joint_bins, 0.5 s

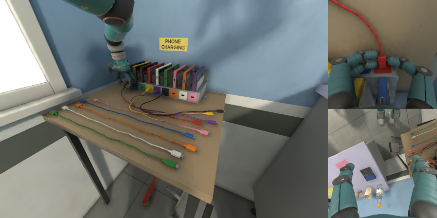R joints 117 52 -54 97 120 -115 -8, 361 -92 447, 0 0 -100, 0 100 0, 126, tips 0 -75 146, 12 74 147, -12 74 147. L joints 82 36 120 52 -82 -75 -151, 456 645 21, 10 1 -100, -24 97 -1, 20, tips 0 19 129, 12 -17 130, -12 -18 130. Torso joints 478. Base. Head 46 31. Camera 171 65 255, 60 62 -52, 72 -70 0

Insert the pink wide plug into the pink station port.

128 128 128 128 128 128 128 255 128 128 128 128 128 128 128 128 128 141 122 132 157 123 128 109 51 128 127 128 128 129 128 128 128 128 128 128 128 128 128 128
